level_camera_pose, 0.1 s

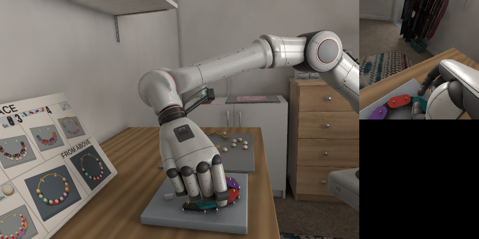R 58 298 508, 24 97 2, 22 -3 -98, 8, tips 25 45 155, 25 85 157, 9 64 89, -14 61 79, -31 60 72. Base. Camera 334, -1 22 98, 100 6 0
R515574377524597502522497402008t500500500i500500500m500500500r500500500l500500500 B500500500

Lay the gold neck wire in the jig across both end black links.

R515570378524597502518497402007t500501500i500502500m500499508r500497509l501497507
